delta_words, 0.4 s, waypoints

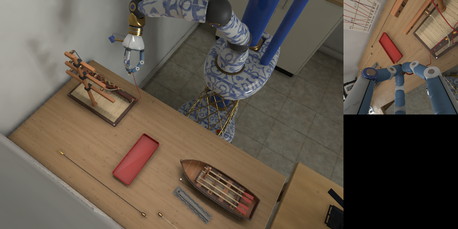R -134 855 672, -15 78 -61, 34 62 71, 5, tips 0 -7 143, 11 4 145, -11 4 145. Base. Camera 1152, 5 88 47, 100 -6 0

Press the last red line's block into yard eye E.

R left 69 down 17 away 12 tipnear 4 cw 11 tipright 1 close 2t500500500i478497487m523497487 B500500500
